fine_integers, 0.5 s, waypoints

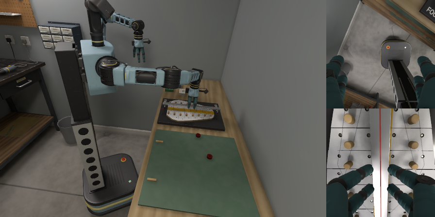R 581 -184 75, 0 0 -100, -49 -87 0, 21, tips 19 -18 131, 19 18 131, -19 18 131, -19 -18 131. L 343 229 293, 0 0 -100, 0 -100 0, 112, tips 19 66 131, 19 -66 131, -19 -66 131, -19 66 131. Base. Camera -20 -1023 678, 36 77 -54, 92 -39 5
58137,-18442,7454,-30359,7919,59,2052,1880,-1831,13089,1857,1841,13073,-1857,1838,13086,-1857,-1838,13084,34256,22866,29260,31409,23,-26,11170,1857,6612,13103,1857,-6614,13101,-1857,-6614,13101,-1857,6615,13100,0,0,0

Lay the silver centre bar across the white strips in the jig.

58108,-18495,6486,-30331,8048,73,545,1880,-793,12764,1857,-25,12295,-1857,102,12413,-1857,-93,12409,34229,22864,29270,31409,22,-6,11170,1857,6612,13103,1857,-6614,13101,-1857,-6614,13101,-1857,6615,13100,-4,0,0
